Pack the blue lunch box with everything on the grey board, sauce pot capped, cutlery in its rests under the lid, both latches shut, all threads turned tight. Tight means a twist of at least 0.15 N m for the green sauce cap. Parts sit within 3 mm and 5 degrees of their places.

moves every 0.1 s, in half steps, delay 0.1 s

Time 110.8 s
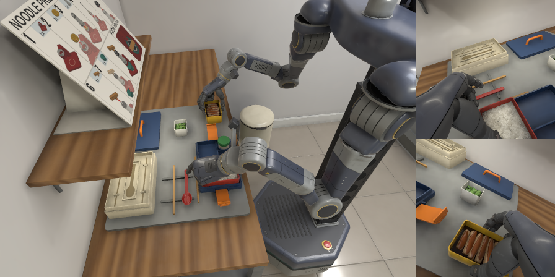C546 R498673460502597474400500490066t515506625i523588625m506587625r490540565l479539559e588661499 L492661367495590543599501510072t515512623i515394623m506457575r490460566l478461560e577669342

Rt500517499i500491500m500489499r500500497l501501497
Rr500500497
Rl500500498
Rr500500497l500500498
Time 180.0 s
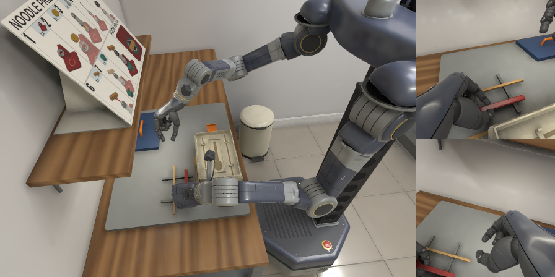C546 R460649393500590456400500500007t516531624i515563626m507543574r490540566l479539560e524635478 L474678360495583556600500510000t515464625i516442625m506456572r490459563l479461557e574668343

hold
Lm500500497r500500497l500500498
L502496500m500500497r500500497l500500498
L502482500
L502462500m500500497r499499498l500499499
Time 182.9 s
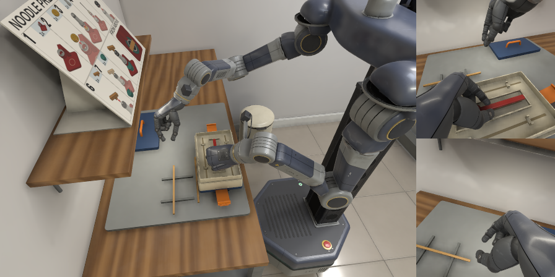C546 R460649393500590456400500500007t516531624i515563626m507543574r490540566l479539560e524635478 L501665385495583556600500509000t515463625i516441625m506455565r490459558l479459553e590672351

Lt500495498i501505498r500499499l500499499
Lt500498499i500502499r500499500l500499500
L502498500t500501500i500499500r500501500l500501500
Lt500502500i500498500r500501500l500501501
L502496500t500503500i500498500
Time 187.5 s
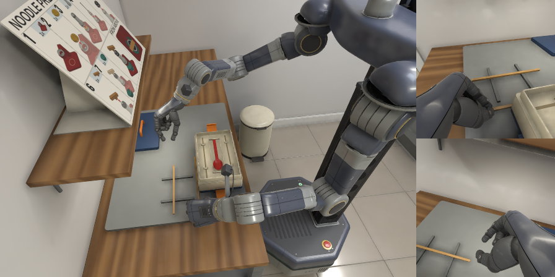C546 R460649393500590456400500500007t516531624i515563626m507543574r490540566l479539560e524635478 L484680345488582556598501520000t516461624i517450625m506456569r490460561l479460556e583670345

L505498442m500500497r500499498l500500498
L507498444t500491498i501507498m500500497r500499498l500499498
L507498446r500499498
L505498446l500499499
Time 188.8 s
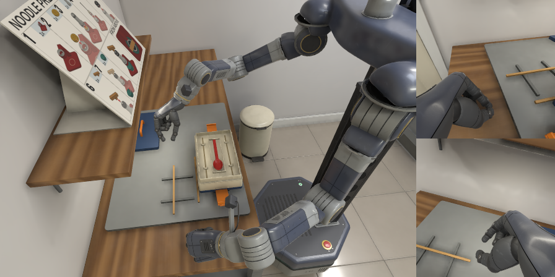C546 R460649393500590456400500500007t516531624i515563626m507543574r490540566l479539560e524635478 L486679324488582556598501520000t516461624i517450625m506456568r490458560l479460554e577668338

R507526469 L503484509490496498500r500500501
R509544445 L502472514482494499500
R510558427 L503462519476490498500i500502499
R511564417e497508445 L502458523474490496500t500496498
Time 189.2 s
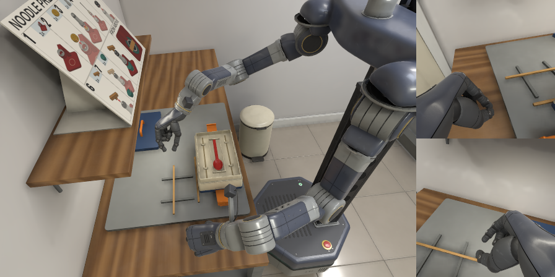C546 R461656384500590456400501500007t516531624i515563626m507543574r490540566l479539560e524637473 L486675325487587547597502524000t516461624i518450625m506456568r490458561l479460555e578668339

R511566417500502502500e497506441 L502456523472490496500t500496499i500501500m500500501l500500501
R510558427e499506443 L500456522472490498500r499501501
R509546443 L500458522472490496500t500494498
R506526464 L501462520476492496500i500501499r500501500
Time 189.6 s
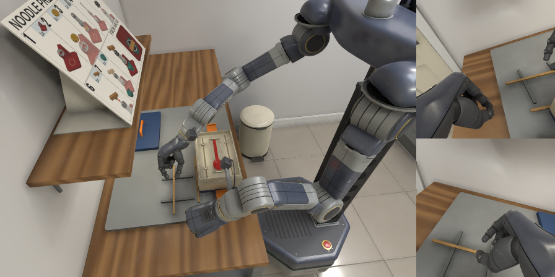C546 R462670367500590456400500501007t516531624i515563626m507543574r490541566l479539560e523638461 L486667329486595527595505531000t516462624i518450625m506456569r490459561l479460555e576668340

R504510486 L501470516482494497500r500500499
L502482511488496498500
L503492505m500500499l500500499
Lt500495499
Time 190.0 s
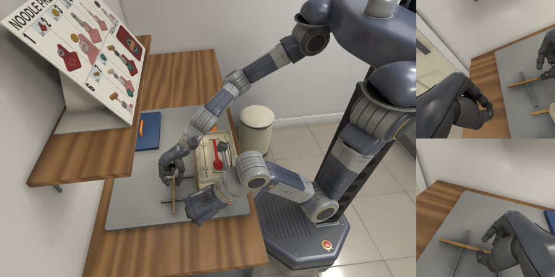C546 R463672364499590456400500501007t516531624i515563626m507543574r490540566l479539560e524639457 L486661331487598514594507534000t515462624i518451625m506456569r490459561l479460555e573667339

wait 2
Lt500496498i500499500l501500500
Lm500500501r500500501l501500501
R499498504
hold
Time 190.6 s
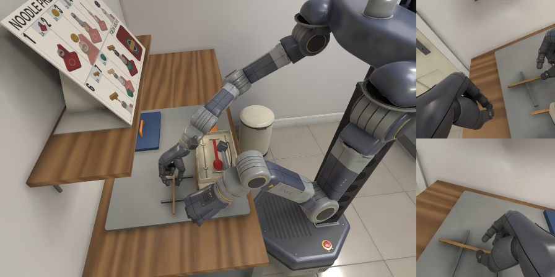C546 R463672364499590456400500501007t516531624i515563626m507543574r490540566l479539560e524639457 L486661331487598515594507534000t515463624i518451625m506456568r490459561l479460555e573667339

hold
L502498502r500500499
Ll500500499
Li500498500
Lt499502500i499490502
Lt499515502i497470504m500500501r500500501
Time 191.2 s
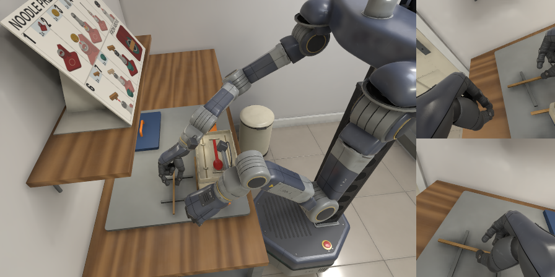C546 R463672364499590456400500501007t516531624i515563626m507543574r490540566l479539560e524639457 L486661331488598515594507534000t515463624i518451625m506456569r490459561l479460555e573667339

Lt499536502i498457502m500500504r500500502l500500502
Lt500545499i499451497m500500505
Lt501535497i500468495r500500502l500500503
Li500479495m500500502r500500502
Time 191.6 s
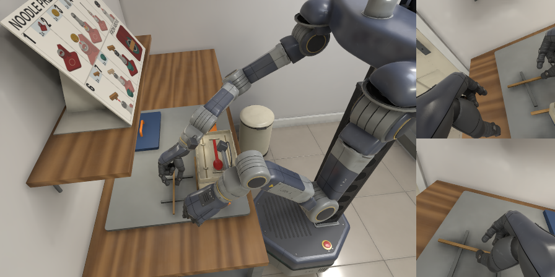C546 R463672364499590456400500501007t516531624i515563626m507543574r490540566l479539560e524639457 L486661331488598515594507534052t515500626i516408628m506456573r490459562l478460556e573667339

Lt500509498i500489497r500500502
Lr500500502l500500501
Lr500500502
hold
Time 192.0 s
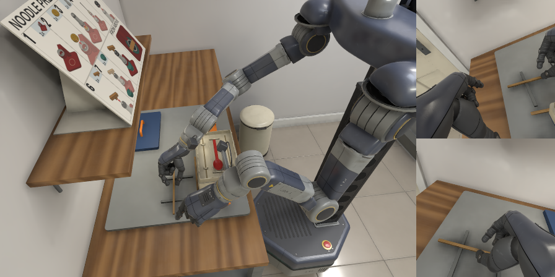C546 R463672364499590456400500501007t516531624i515563626m507543574r490540566l479539560e524639457 L486661331488598515594507534074t515513623i516394624m506456574r490459565l478460558e573667339

R502506500 Lt500499500l501500501
R504520501
R504528501 Li499501500l501501501
R502526502 Lr500501500
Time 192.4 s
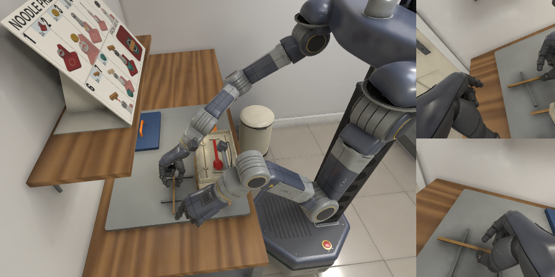C546 R463675364499590456400500501007t516531624i515563626m507543574r490540566l479539560e524640457 L486661331488598515594507534073t515512623i516393623m506456574r490459566l479460559e573667339

R502516502
hold
R502500502
Rt499503501i500495500
hold
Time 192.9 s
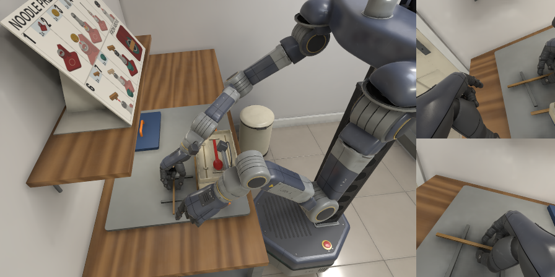C546 R463679364499590456400500501007t516531624i515563626m507543574r490540566l479539560e525641457 L486661331488598515594507534072t515513623i515394623m506456574r490460566l479461560e573667339

Rt500504500i501494500
Rt500506500i501494500
R502498500t500506500i501494500
Rt500505500i501494500
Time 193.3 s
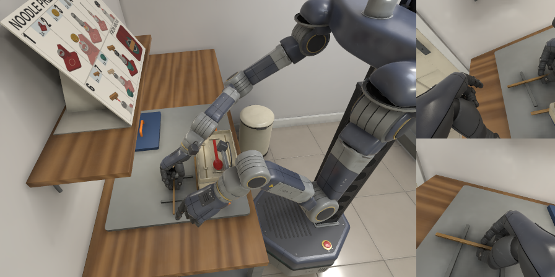C546 R463679364499590456400500501000t515535625i516557626m507543574r490540566l479539560e525641457 L486661331488598515594507534072t515513623i515394623m506456574r490460566l479461560e573667339

Rt500502499i500497499
Rt501506497i501493497m500501499r500500498l500500498
Rt501508497i501492497m500500497r500500497l500500497
Rt501509497i501492497
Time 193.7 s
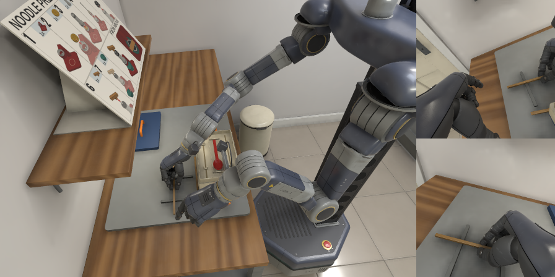C546 R463679364499590456400500501000t515537625i516555626m507543574r490540566l479539559e525641457 L486661331487598515594507534072t515513623i515394623m506456574r490460566l479461560e573667339

Rm500500497r500500497l501500497
Rm500500497r500500497
Rm500500497l501501498
Rm500500497r500500497l500500498
